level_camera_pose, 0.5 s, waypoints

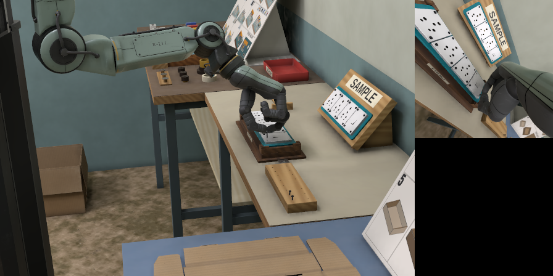R 117 561 1486, 6 90 -43, 99 0 14, 0, tips 22 46 128, 25 65 130, 8 53 85, -13 49 76. Base. Camera 619, -2 36 93, 100 4 0
R529640622506590457599500514000t500500500i500500500m500500500r500500500 B500500500

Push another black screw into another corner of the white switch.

R529641621506590457599500514000t500501499i500499499
